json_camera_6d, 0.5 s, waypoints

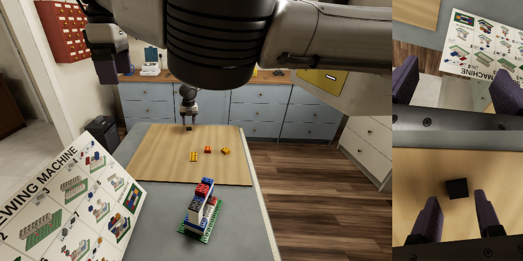R -42 -51 1064, 0 86 51, 99 -8 13, 44. L -191 -138 453, 0 87 50, 3 50 -86, 94. Base. Camera 549, 0 -87 -50
{"right": {"position": [-0.042, -0.051, 1.064], "rotation": [-0.150, -0.499, 0.853, 0.989, -0.078, 0.128], "gripper": 0.044}, "left": {"position": [-0.191, -0.138, 0.453], "rotation": [0.999, -0.019, 0.026, 0.032, 0.501, -0.865], "gripper": 0.094}, "base": [0.000, 0.000, 0.000]}

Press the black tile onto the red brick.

{"right": {"position": [-0.042, -0.042, 1.070], "rotation": [-0.149, -0.501, 0.853, 0.989, -0.077, 0.128], "gripper": 0.044}, "left": {"position": [-0.191, -0.138, 0.453], "rotation": [0.999, -0.019, 0.026, 0.032, 0.501, -0.865], "gripper": 0.094}, "base": [0.000, 0.000, 0.000]}
